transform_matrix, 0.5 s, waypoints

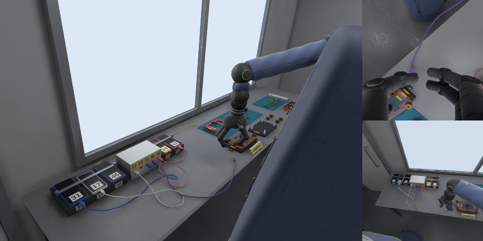R 485 -454 111, 4 -2 -100, 69 72 1, 16, tips 0 -20 158, 15 18 160, -15 19 160. Base. Camera 39 439 707, 59 -68 -44, -74 -67 4
matrix: -0.719 0.694 0.041 0.485 0.694 0.720 -0.023 -0.454 -0.046 0.012 -0.999 0.111; gripper: 0.016; thumb: 0.000 -0.020 0.158; index: 0.015 0.018 0.160; middle: -0.015 0.019 0.160
base: 0.000 0.000 0.000

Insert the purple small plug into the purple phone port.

matrix: -0.679 0.734 0.036 0.471 0.733 0.680 -0.036 -0.497 -0.051 0.002 -0.999 0.043
